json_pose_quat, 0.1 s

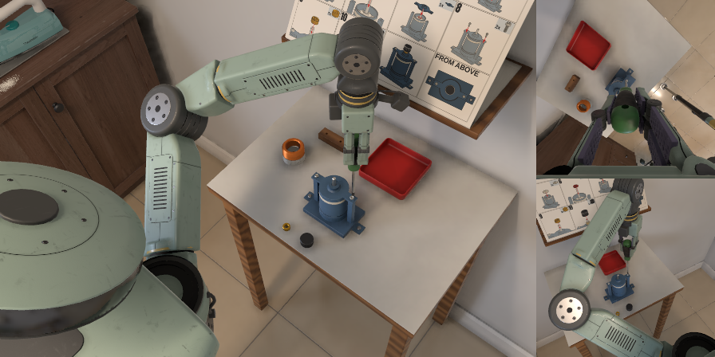R 664 -47 280, 3 0 -100, -79 -62 -2, 31. Base. Camera 140 -396 1064, 38 45 -81, 66 -74 -10
{"arm": {"position": [0.664, -0.047, 0.280], "rotation": [0.006, -0.899, 0.437, -0.011], "gripper": 0.031}, "base": [0.000, 0.000, 0.000]}

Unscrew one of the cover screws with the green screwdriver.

{"arm": {"position": [0.665, -0.047, 0.280], "rotation": [0.001, -0.756, 0.655, -0.009], "gripper": 0.001}}
